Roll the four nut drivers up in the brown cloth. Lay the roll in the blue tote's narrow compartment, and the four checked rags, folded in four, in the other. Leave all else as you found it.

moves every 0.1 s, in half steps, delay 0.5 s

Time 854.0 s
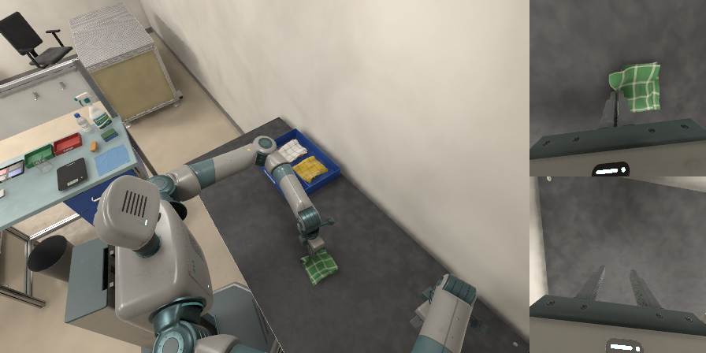C549 R593753304500600500414500449060e532662247 L514780373504600493543492410004e470695451

L503470489
L503478492503498503500
hold
hold
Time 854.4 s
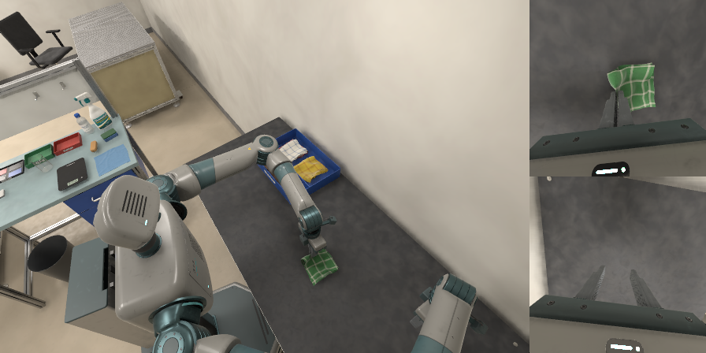C549 R593753304500600500414500449060e532662247 L515775372503600495543494410004e473691449

hold
hold
L499494499
L500488494501500499500
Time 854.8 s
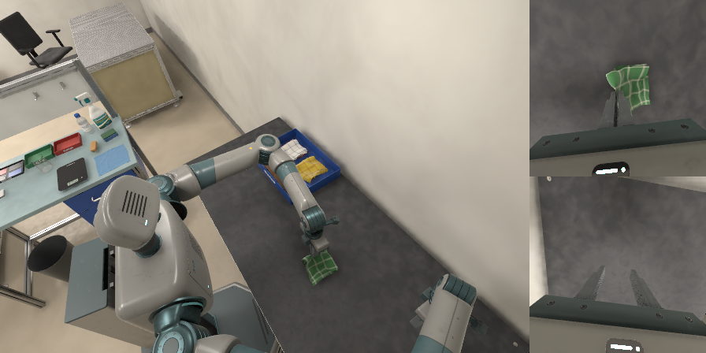C549 R593753304500600500414500449060e532662248 L516770370501600497545497411004e475689446

L503478489503500500500
L506472486
L509468483503498503500
L507466485e517476478
L507464487
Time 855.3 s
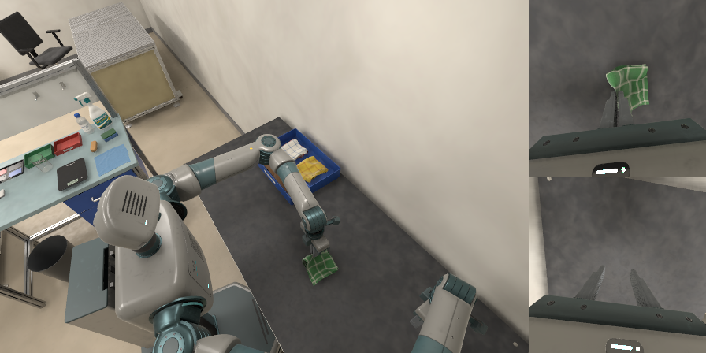C549 R593753304500600500414500449060e532662248 L516770370501600497545497411004e475689446

L506464489503498500500
L504462490
L503460492
L503456497
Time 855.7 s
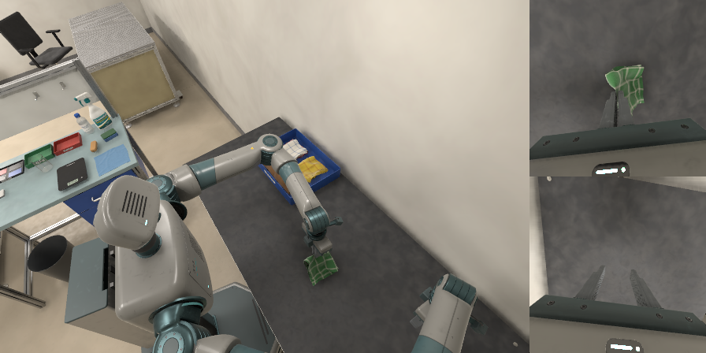C549 R593753304500600500414500449060e532662247 L517765367500600499546499411004e478686442

L506452500500498500500
L506450503
L506450503
L508450506500498500500
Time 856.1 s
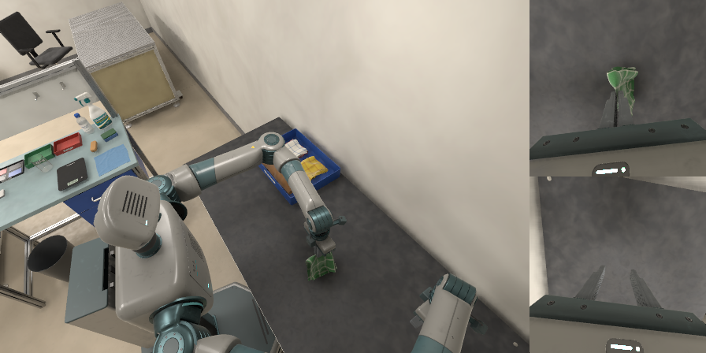C549 R593753304500600500414500449060e532662247 L519759365500600500546500411004e480681440

L514450511
L517448531500496500500
L518446553
L515450575500496500500e474466542
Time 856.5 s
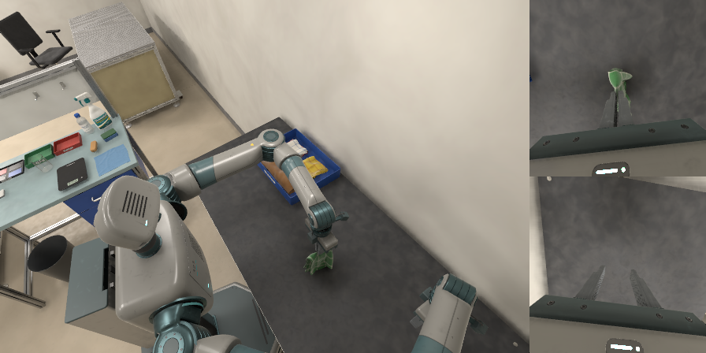C549 R593753304500600500414500449060e532662247 L520751365500600500547500412004e480677440

L510458585
L507466591500496500500
L505472591
L505476593
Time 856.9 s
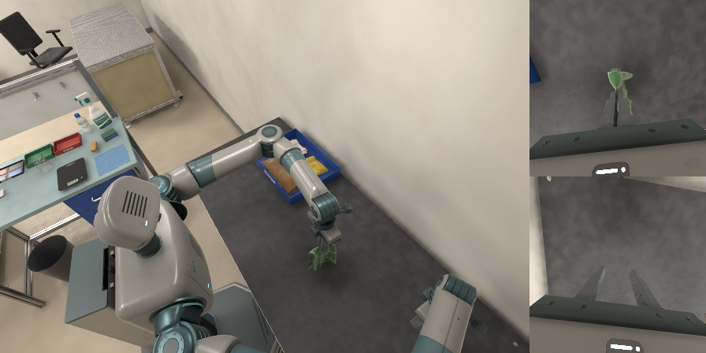C549 R593753304500600501414500449060e532662247 L523742369500600500549500413004e479672442

L503480589
L501486564
hold
hold
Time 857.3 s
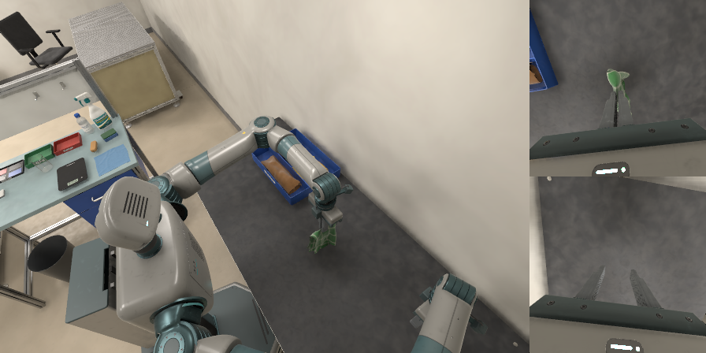C549 R593753304500600500414500449060e532663247 L525736384500600500550500414004e473667451

hold
hold
hold
hold
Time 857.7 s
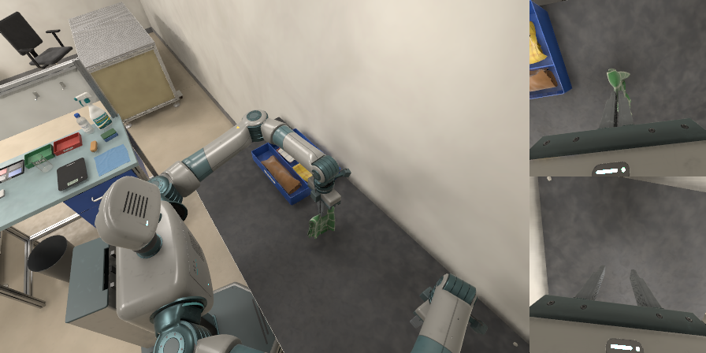C549 R593753304500600500414500449060e532663247 L525733396500600500550500414004e467667458

L497498503
hold
hold
L497498506
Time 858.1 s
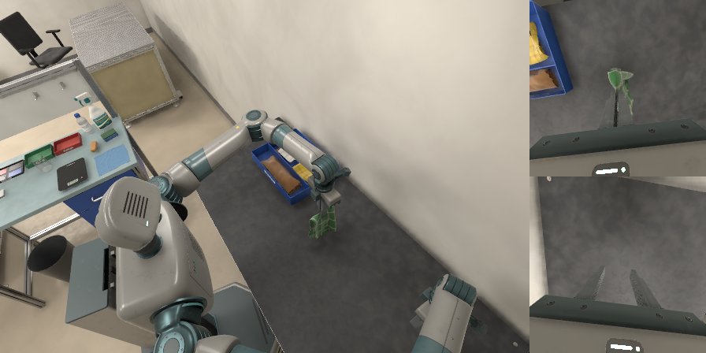C549 R593753304500600500414500449060e532663247 L525733396500600500550500414004e467667458

L500496531500498500500
L503494564
L506494586
L507496596
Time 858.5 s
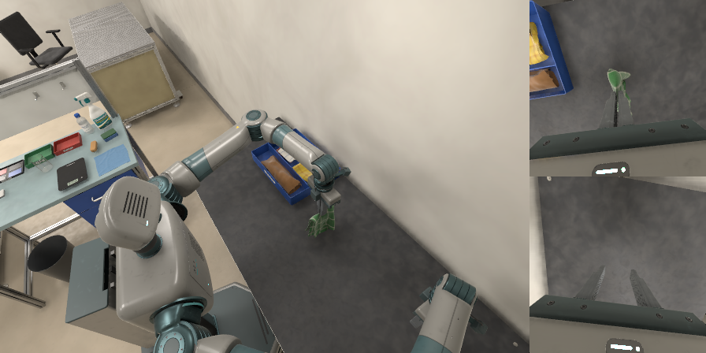C549 R593753304500600500414500449060e532663247 L525733396500600500550500414004e467667458

L507496596
L507496596
L506496595
L506496595e470500527
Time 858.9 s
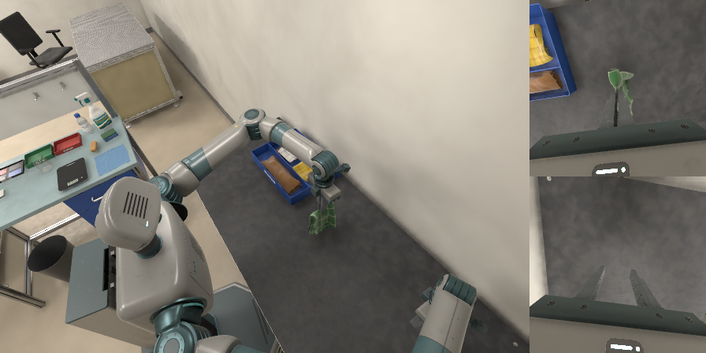C549 R593753304500600500414500449060e532663247 L526733406500600500551500414004e464667462

L506496595e469498525
L507496596e471498522
L506498595e474500519
L506498595
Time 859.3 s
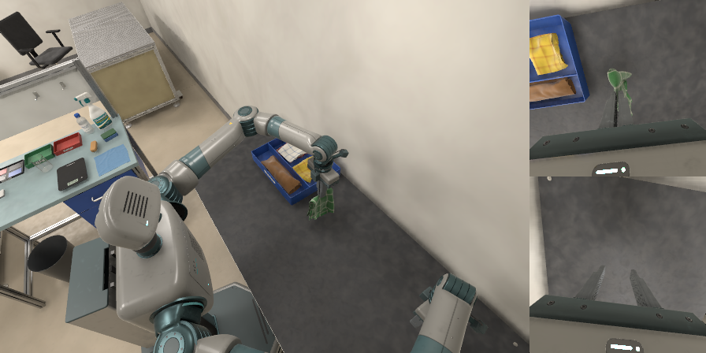C549 R593753304500600500414500449060e532663247 L528733421499600500551500414004e457668468

L506498595
L506498595
L507498593
L507498593
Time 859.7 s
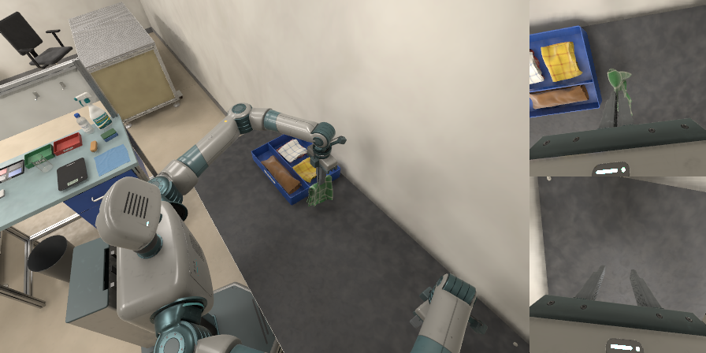C549 R593753304500600500414500449060e532663247 L529732437500600500551500414004e451667473

L506498584
L506500572
L505506557
L505510545
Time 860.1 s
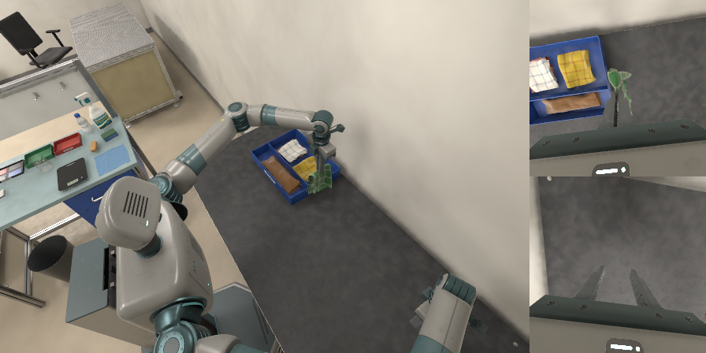C549 R593753304500600500414500449060e532663247 L530732454499600500551500414004e448668476

L504514538
L504518535
L504520535e507506493
L504522535
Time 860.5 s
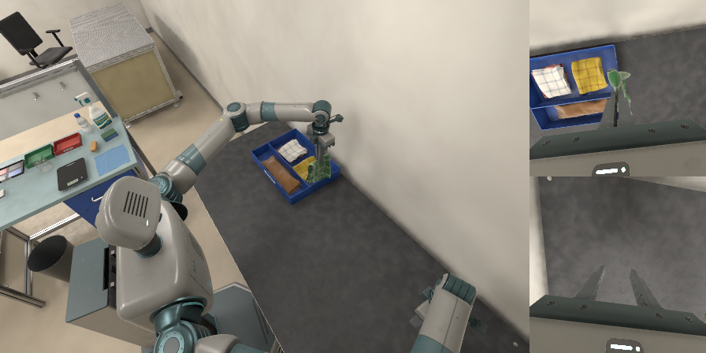C549 R592753305500600500414500449060e532663247 L532733467499600500551500414004e447669476

L504516530
L501512521
L500506511
hold
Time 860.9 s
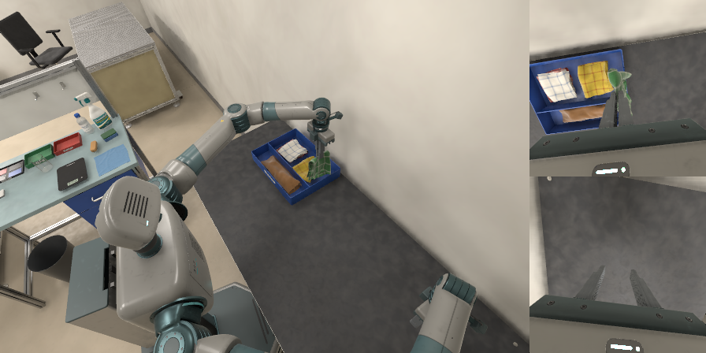C549 R592753305500600500414500449060e532663247 L533736474499600500551500414004e447670476

hold
hold
hold
hold
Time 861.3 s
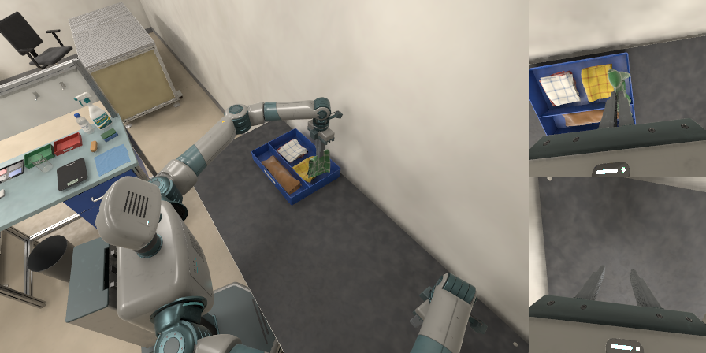C549 R593753305500600500414500449060e532663247 L533739478499600500551500414004e448671476

L497498497
hold
hold
hold
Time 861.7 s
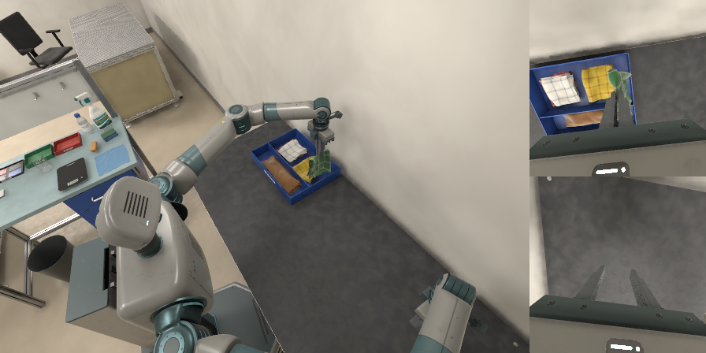C549 R592753304500600500414500449060e532663247 L533739478500600500551500414004e448671476

hold
hold
hold
L497500503
L496506507
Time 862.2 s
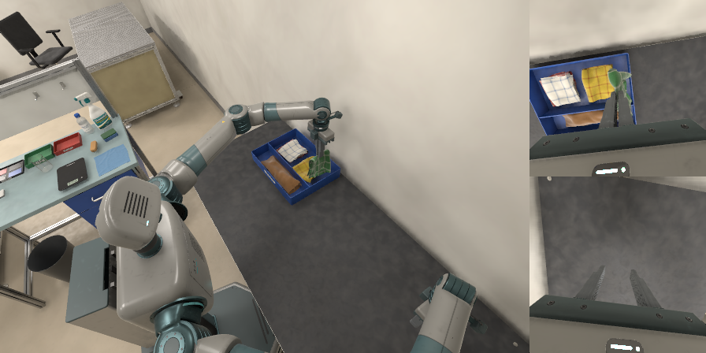C549 R592753304500600500414500449060e532663247 L533739478500600500551500414004e448671476

L493514513
L493520515
L493524515
L494526514
L494530508
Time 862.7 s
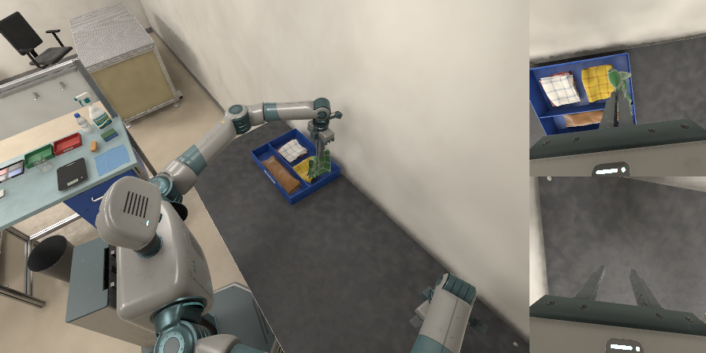C549 R592753305500600500414500449060e532663247 L533739478500600500551500414004e448671476

L494530506
L494530503
L494530503
L493530507497500497500
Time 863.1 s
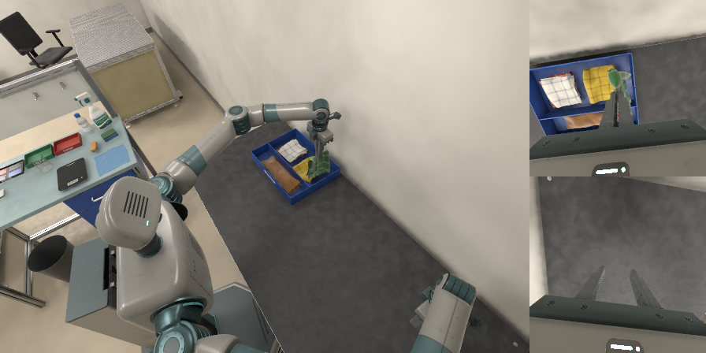C549 R592753305500600500414500449060e532663247 L533743481500600500551500414004e447674476

L491528511496500496500
L490522515493500496500
L487518518492500494500
L486514520490500493500
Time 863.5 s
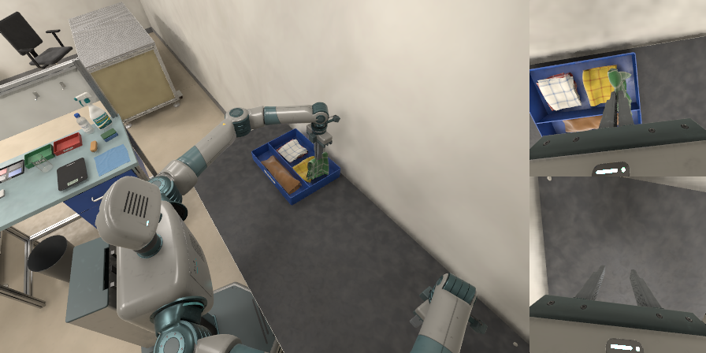C549 R593753305500600500414500449060e532663247 L532748482500600500551500414004e446676477

L484512521490500493500
L483510522490500493500
L483508522489500494500
L484508524489500494500
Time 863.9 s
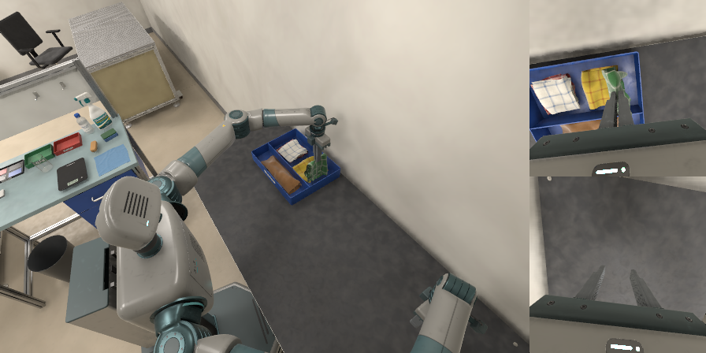C549 R592753305500600500414500449060e532663247 L531753484501600497551497414004e444680478

L484510524489500494500e494510503
L484512521492500494500e490506504
L484514521492500494500
L486514520492500491500
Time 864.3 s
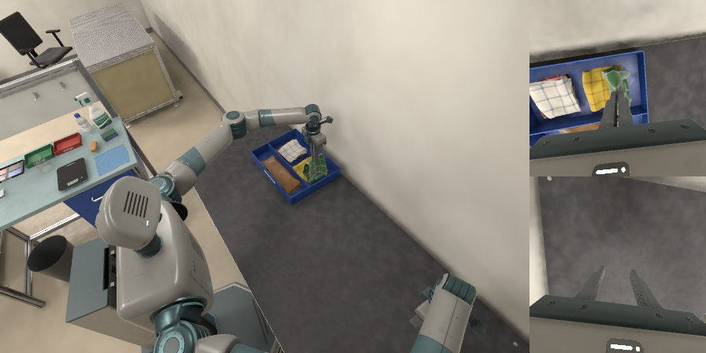C549 R592753305500600500414500449060e532663247 L528756488505599491551490414004e440682480

L484514521492500491500
L484516521492500491500
L486516520492500491500
L487518518492500491500
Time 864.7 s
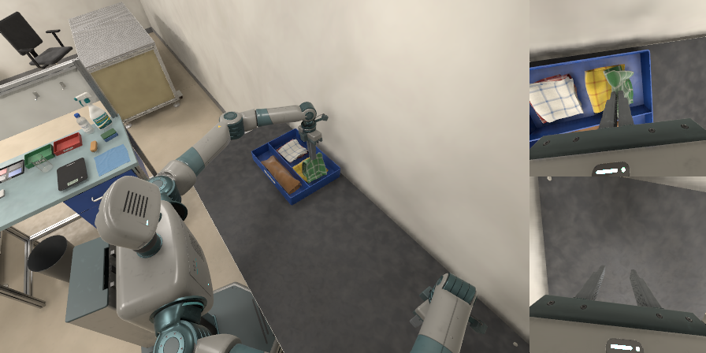C549 R592753305500600500414500449060e532663247 L526759493509598485550482415004e437683482

L487516518492500491500
L487516518492500491500
L486518517493500493500
L487518518493500493500
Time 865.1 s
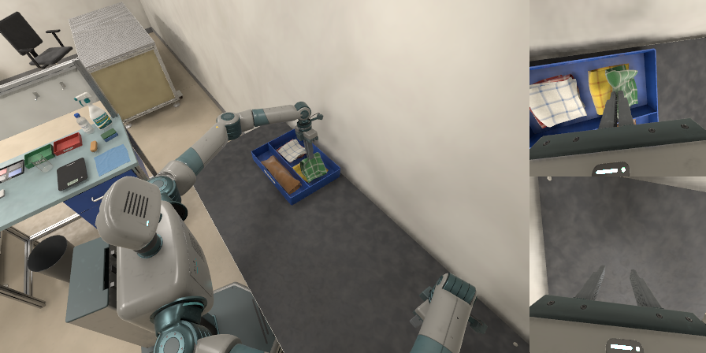C549 R592753305500600500414500449060e532663247 L524761496513597480549476416004e433686483

L486520517493500493500
L486520517493500493500
L486520517493500493500
L487520515493500493500
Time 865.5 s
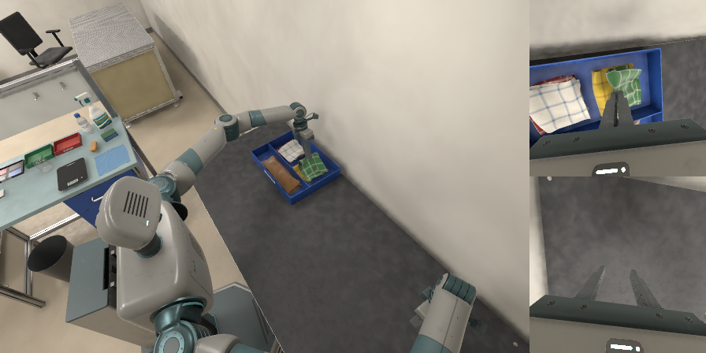C549 R592753305500600500414500449060e532663247 L522765500518595475548469418004e430689484

L488520517493500493500
L489520514492500494500
L489520514492500494500
L490516513493500496500
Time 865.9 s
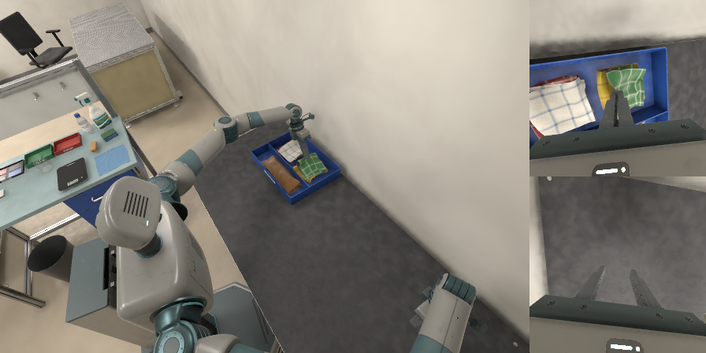C549 R592753305500600500414500449060e532663247 L520768503522593471546464419004e429692484

L491512508494500497500
L494504503
hold
hold
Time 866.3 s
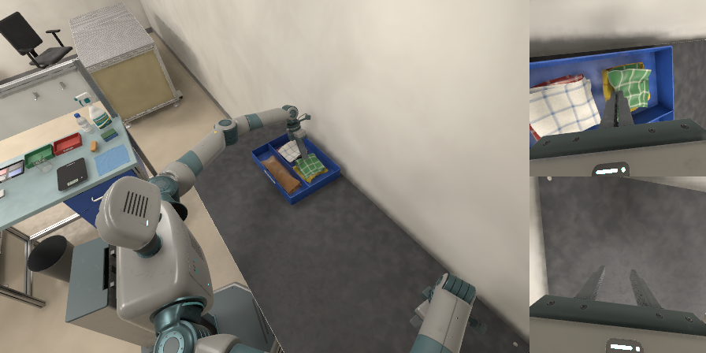C549 R592753305500600500414500449060e532663247 L518772506525591467545458421004e430695483

hold
hold
hold
L499498499500500500507
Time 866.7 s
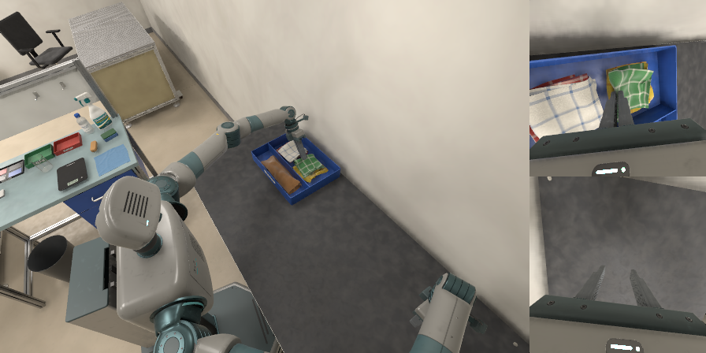C549 R592753305500600500414500449060e532663247 L517775508527589463544455422004e431697482

hold
hold
L497496497
hold
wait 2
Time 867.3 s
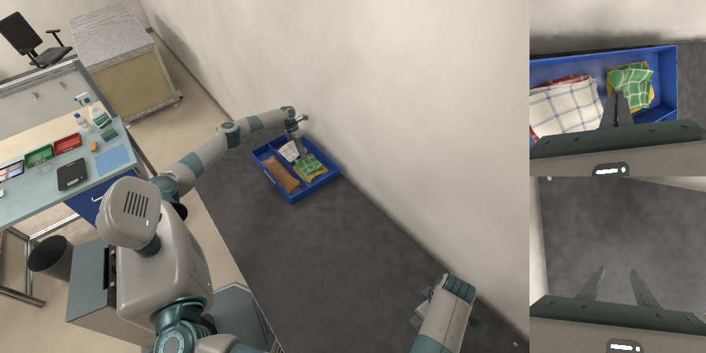C549 R592753305500600500414500449060e532663247 L517775508527589464544455422011e432697482

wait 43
L496496499503500500507
L494496503504500501500
L491494508507500504508
L490492510510500504500
L490490513513500507500
L487490515515500510500
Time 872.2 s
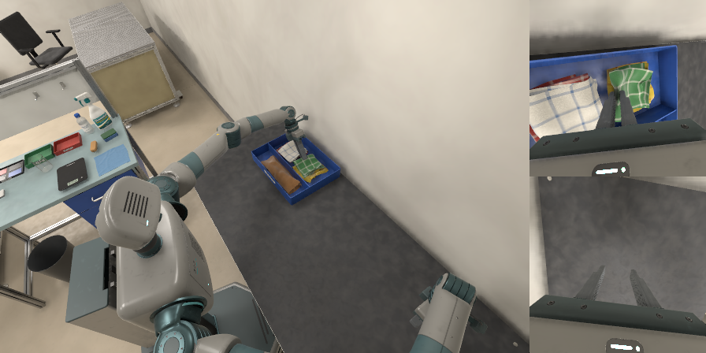C549 R592753305500600500414500449060e532663247 L517775508527589464544455422013e431697482

L487488515517500512503
L489486514517498512500
L490482513517498512500
L489482511515498513500
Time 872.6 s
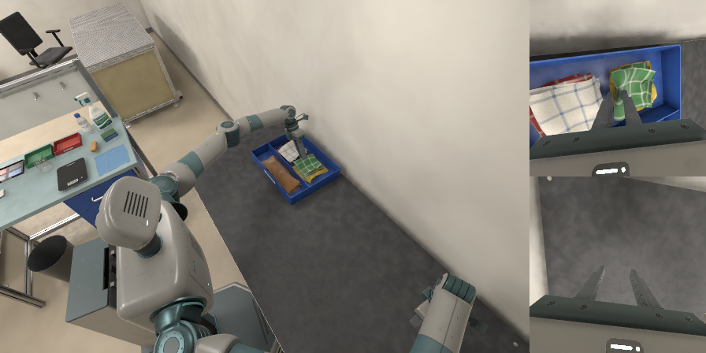C549 R592753305500600500414500449060e532663247 L516774510524592468545460420021e430695483

L489478508515500513503
L490474507517500512500e516476499
L490470504517500512500e510472499
L491466503517500512500e513468499
